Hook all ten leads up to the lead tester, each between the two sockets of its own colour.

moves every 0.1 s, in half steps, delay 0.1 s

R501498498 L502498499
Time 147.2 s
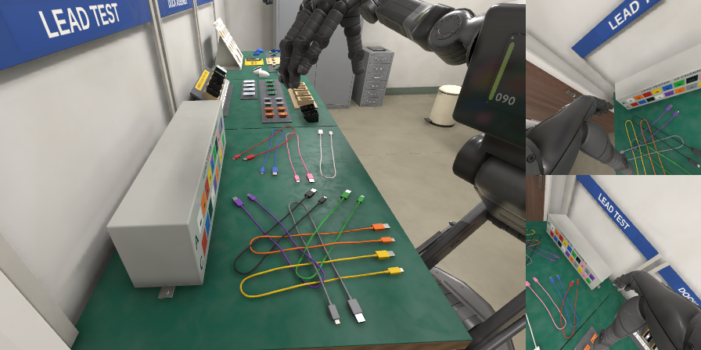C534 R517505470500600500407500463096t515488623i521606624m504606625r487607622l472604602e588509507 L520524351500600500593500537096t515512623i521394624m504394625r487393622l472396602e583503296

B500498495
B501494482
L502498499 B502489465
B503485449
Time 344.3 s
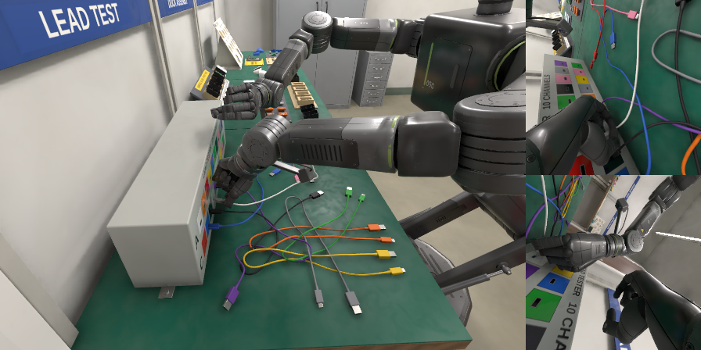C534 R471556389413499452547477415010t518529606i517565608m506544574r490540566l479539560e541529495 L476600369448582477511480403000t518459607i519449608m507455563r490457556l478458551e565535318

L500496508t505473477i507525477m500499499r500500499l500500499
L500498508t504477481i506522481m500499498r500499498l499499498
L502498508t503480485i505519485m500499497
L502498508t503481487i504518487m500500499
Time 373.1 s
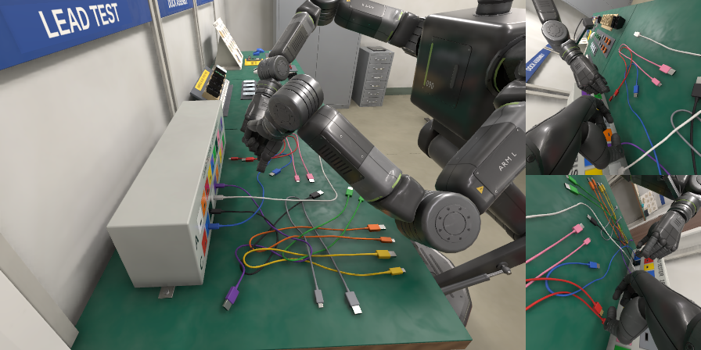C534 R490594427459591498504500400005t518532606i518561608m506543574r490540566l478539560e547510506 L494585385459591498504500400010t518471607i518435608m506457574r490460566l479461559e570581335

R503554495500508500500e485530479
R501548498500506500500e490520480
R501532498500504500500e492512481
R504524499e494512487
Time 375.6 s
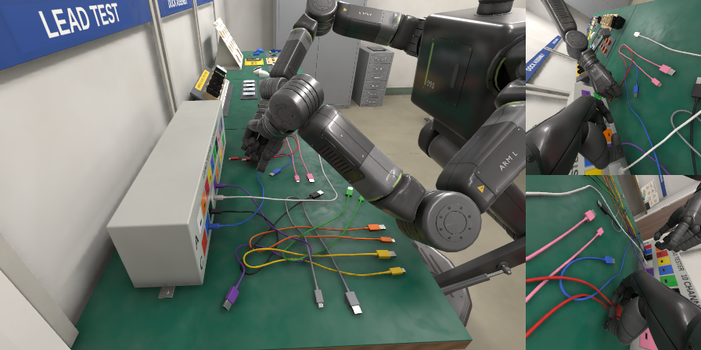C534 R490608427460591500499500400000t518534605i519550607m506543573r490540565l479539559e544518502 L495585386459591498504500400010t518471607i518435608m506457574r490460566l479461559e570581336

Rt500507498i501493496m500500497r500500497l501500497
Rt500507498m500500497r500500497l501500498
R499504496m500500497r500500497l500500498
Rt500507498i501493496m500500497r500500497l500500498
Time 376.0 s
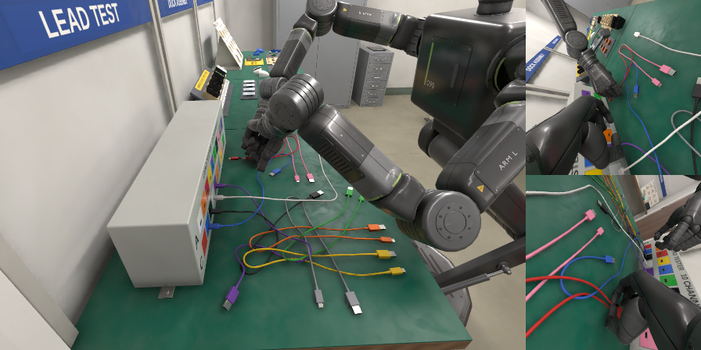C534 R490608427459591500499500400000t518535605i520549607m506543569r490540561l479539556e544518502 L495585386459591498504500400010t518471607i518435608m506457574r490460566l479461559e570581336

R498506499m500500497r500500497l500500498
Rm500500497l500501498
Rm500500497r500501498l500501498
hold
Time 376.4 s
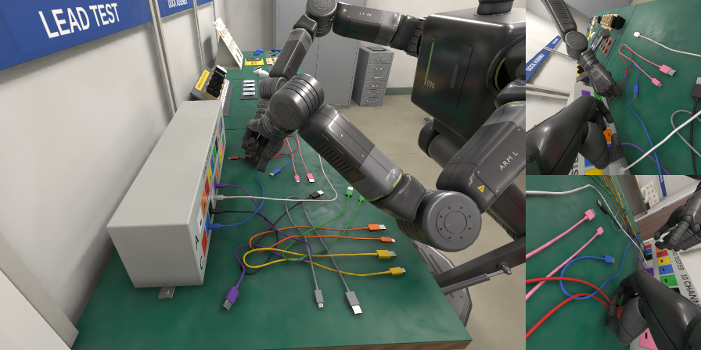C534 R490608427460592500499500400000t518535605i520549607m506543566r490540558l479540553e544518502 L495585386459591498504500400010t518471607i518435608m506457574r490460566l479461559e570581336

R498506499m500501498l500501499
Rr499501499l500501499
R498500499m500501499
R498494499r500501499l500501499
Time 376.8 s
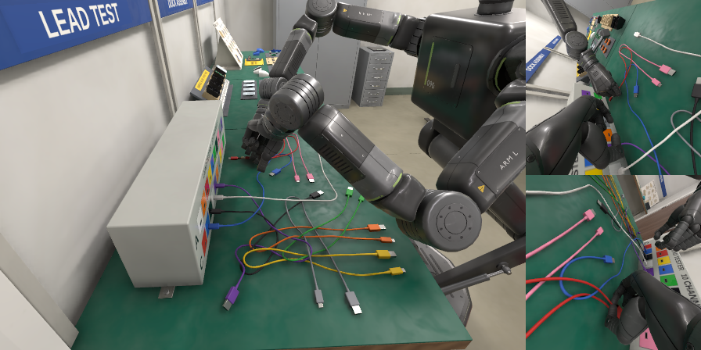C534 R490608427460592500499500400000t518535605i520549607m506544563r490541557l478541551e544518502 L495585386459591498504500400010t518471607i518435608m506457574r490460566l479461559e570581336

R498484499t500508497r500502499
R500472500i502492495
R502462501t500505498i501494496 L504496501500500500500
R502460501t500503499i501496497
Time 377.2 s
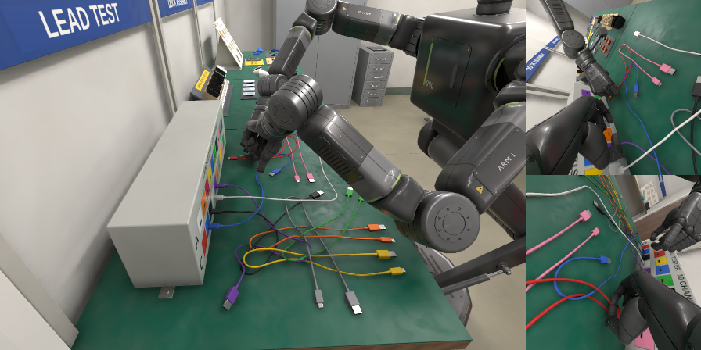C534 R489605426460592500499500400000t518536606i519549607m506545563r490543556l478542551e544517503 L494585385459591498504500400010t518471607i518435608m506457574r490460566l479461559e570581335

R502468501m500500501r500500501l501499501 L502498501
R502482499
Rm500500502r500500502
Rl500500501
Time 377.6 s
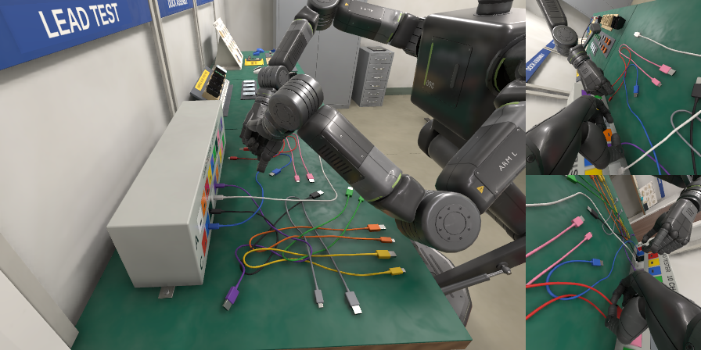C534 R489600426459591500499500400000t518536606i520549608m506545564r490543557l479541551e545513504 L494585385459591498504500400010t518471607i518435608m506457574r490460566l479461559e570581335

hold
hold
hold
R502498501
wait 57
R511496497500492500500
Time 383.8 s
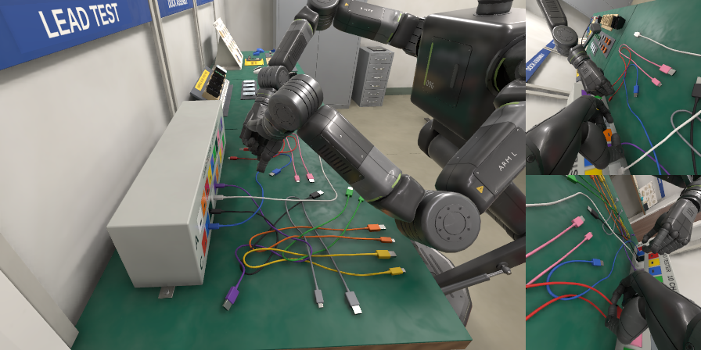C534 R489600426460591500499500400000t518536606i520549608m506545565r490543558l478541552e545514504 L494585385459591498504500400010t518471607i518435608m506457574r490460566l479461559e570581335

R520494492500482500500t500507497i501492495m500500501r500499501l501500501
R529492487500472500500t501512494i502488492r500499500
R533492486500466500500t502515492i503486489m500500499r500500499l500500499e499542523
R537492483500464500500t502516491i503485488m500500498r500501498
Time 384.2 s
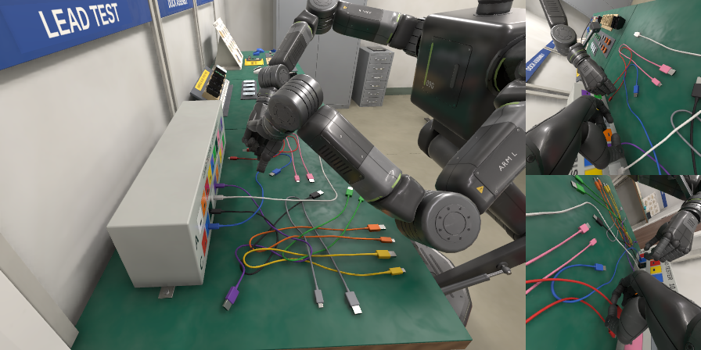C534 R492599425460592496510500400000t518536606i520549608m506545566r490542559l479541553e545518507 L494585385459591499504500400010t518471607i518435608m506457574r490460566l479461559e570581335

R538490482498464501500
R538490482498464501500t502515492m500500498
R537490485500464500500r499500499l500501499
R537492485500462500500
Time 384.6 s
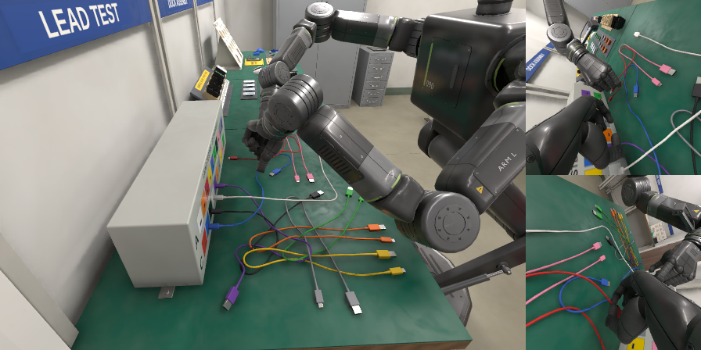C534 R500598421462591486534500406000t518536605i519549608m507545564r490543557l478541552e545525511 L494585385459591499504500400010t518471607i518435608m506457574r490460566l479461559e570581335

R537494483500464500500
R539496484500464500500e494520487
R539496484500464500500e496510487
R541496483500464500500
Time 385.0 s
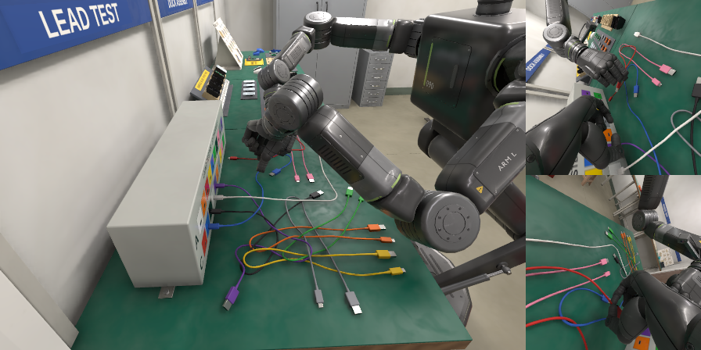C534 R507597417466591477557500418000t518536605i519549608m507545563r489543556l478542551e544530510 L494585386459591498504500400010t518471607i518435608m506457574r490460566l479461559e570581335

R539496484500464500500
R539498484500464500500
R540498486499462498500t502515492
R540498486499464498500
